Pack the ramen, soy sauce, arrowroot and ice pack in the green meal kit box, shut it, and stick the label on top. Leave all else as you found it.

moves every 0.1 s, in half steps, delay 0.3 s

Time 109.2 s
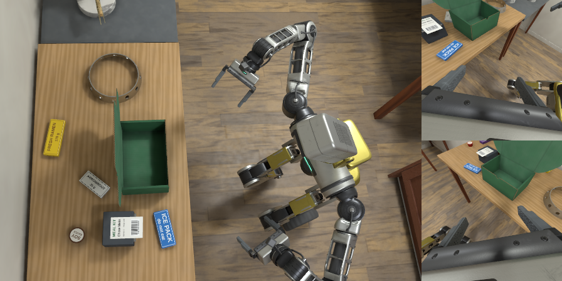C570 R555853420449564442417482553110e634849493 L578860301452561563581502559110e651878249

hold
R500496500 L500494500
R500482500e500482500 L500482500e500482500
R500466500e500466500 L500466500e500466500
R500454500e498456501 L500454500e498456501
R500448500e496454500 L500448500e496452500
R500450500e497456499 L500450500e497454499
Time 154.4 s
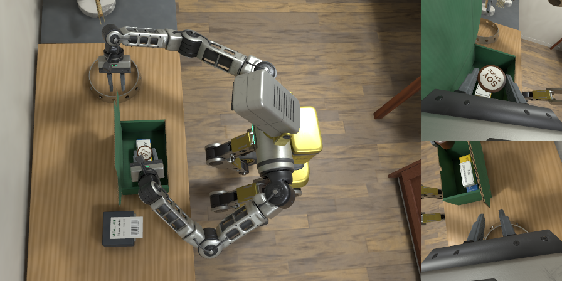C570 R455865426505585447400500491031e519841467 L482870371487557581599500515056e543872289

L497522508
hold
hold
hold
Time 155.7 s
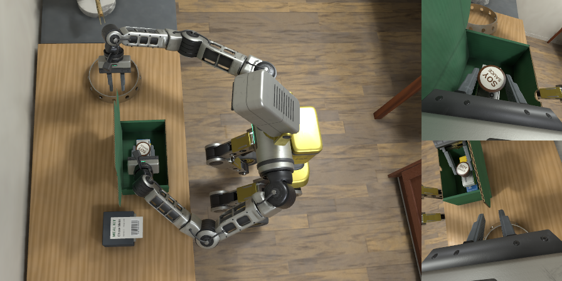C570 R455865426505585447400500491031e519841467 L480891379493558581600500509056e543880297

hold
hold
L499480498e497498504
L501458493500500500496
L505446470493502499500
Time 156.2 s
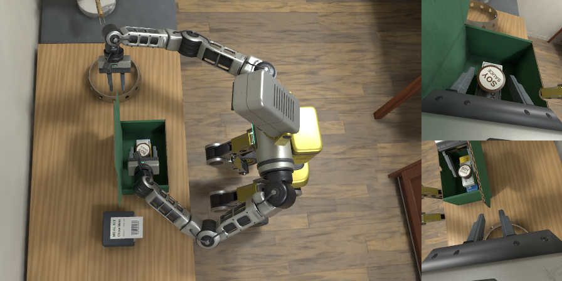C570 R455865426505585447400500491031e519841467 L481893379493558581600500509074e543881297

L511448443484504499495
L513454421479506499500
L516464409479508499495
L515468402482506500500
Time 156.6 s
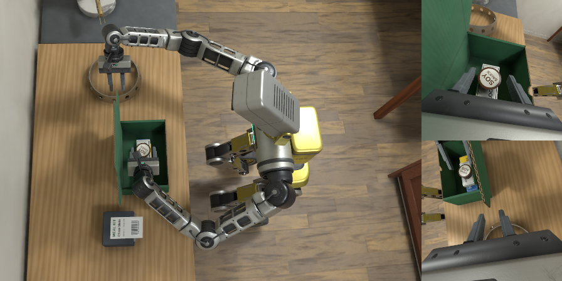C570 R455865426505585447400500491031e519841467 L481884374494561579600500508065e542878296

L512470401483506502495
L507470401486506503500
L504468403490504503495
L498466404495502503500
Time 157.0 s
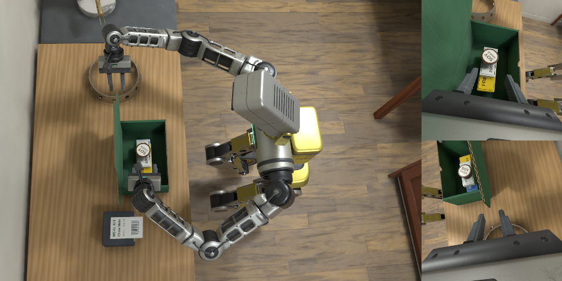C570 R455865426505585447400500491031e519841467 L484876354497572570600501503055e543869286

L491468405496500505494
L478472406495498503500
L465476408493496499493
L451486419489494497500
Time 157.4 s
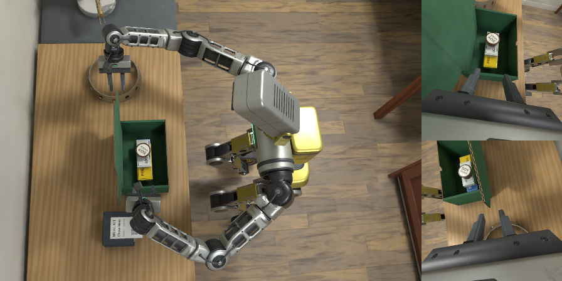C570 R455865426505585447400500491031e519841467 L484869333496576565600504501044e546862278

L441496429486492494495e466440526
L437502447485492492500
L440504468486492494500
L461504502489494497500
